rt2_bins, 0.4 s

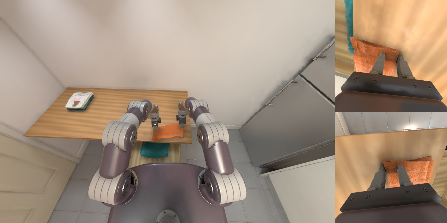R 523 -117 816, -12 -1 -99, -99 -7 12, 35. L 493 100 816, -12 -1 -99, 99 8 -12, 35. Base. Head 0 52. Camera 17 0 1656, 62 0 -79, 0 -100 0

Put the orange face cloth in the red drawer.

0 125 128 128 128 129 128 179 126 128 128 128 128 128 177 128 128 128 128 128
